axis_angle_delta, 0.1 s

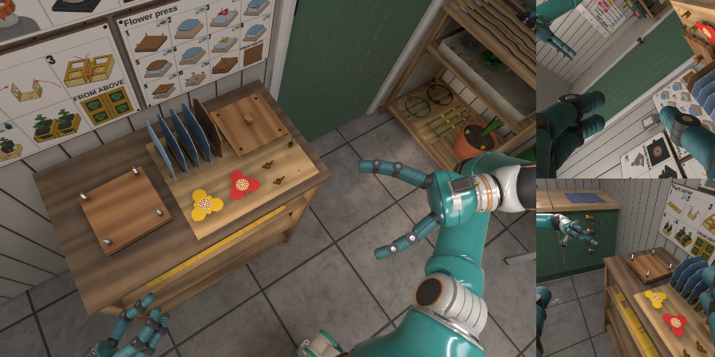R 317 -217 391, 66 67 -34, 74 -66 15, 126, tips 0 -75 146, 12 74 147, -12 74 147. L 495 146 222, 3 -100 9, 71 -4 -70, 47, tips 0 39 146, 12 -26 147, -12 -26 147. Base. Camera 356 85 892, 22 -39 -89, -74 -66 10

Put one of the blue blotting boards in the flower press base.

right position: 0.0 0.0 0.0
left position: 0.6 0.3 0.7; rotation: 0.45 -0.85 -0.27 22.3; gripper: 2.6; thumb: 0.0 -1.2 0.0; index: 0.0 1.1 0.0; middle: 0.0 1.1 0.0
